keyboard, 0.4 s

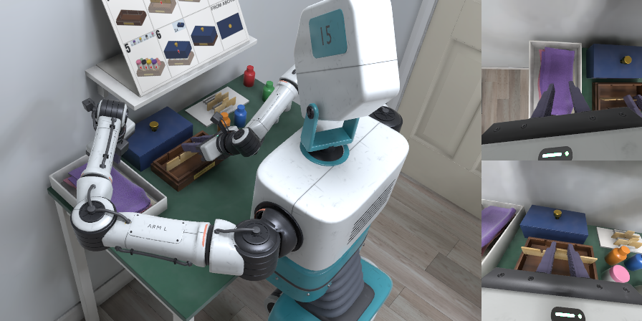R -66 1112 1180, -60 58 55, 67 0 74, 29. L -275 1052 1019, -16 95 28, 56 -15 82, 37. Base. Camera 1194, 5 70 71, 100 -8 0

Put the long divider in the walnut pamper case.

R> a2 f6 s2 i1 l1 x8
